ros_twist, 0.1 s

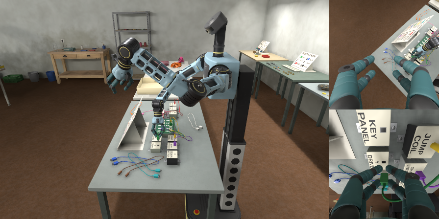R 432 26 119, 0 33 -94, -100 0 0, 5, tips 19 -11 131, 19 11 131, -19 15 132, -19 -15 132. L 575 362 593, 39 -40 -83, -71 -70 0, 40, tips 19 28 131, 19 -28 131, -19 -28 131, -19 28 131. Base. Camera 315 1235 888, 5 -90 -43, -100 -5 -2

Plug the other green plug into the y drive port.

right_twist: {linear: {x: 0.008, y: -0.002, z: -0.076}, angular: {x: 0.03, y: -0.09, z: 0.10}}
right_gripper: {position: 0.005}
right_thumb: {thumb_x: 0.000, thumb_y: 0.000, thumb_z: 0.000}
right_index: {index_x: 0.000, index_y: 0.000, index_z: 0.000}
right_middle: {middle_x: 0.000, middle_y: 0.000, middle_z: 0.000}
right_ring: {ring_x: 0.000, ring_y: 0.000, ring_z: 0.000}
left_twist: {linear: {x: 0.000, y: 0.000, z: 0.000}, angular: {x: 0.00, y: 0.00, z: 0.00}}
left_gripper: {position: 0.040}
left_thumb: {thumb_x: 0.000, thumb_y: 0.000, thumb_z: 0.000}
left_index: {index_x: 0.000, index_y: 0.000, index_z: 0.000}
left_middle: {middle_x: 0.000, middle_y: 0.000, middle_z: 0.000}
left_ring: {ring_x: 0.000, ring_y: 0.000, ring_z: 0.000}
cmd_vel: {linear: {x: 0.000, y: 0.000}, angular: {z: 0.00}}
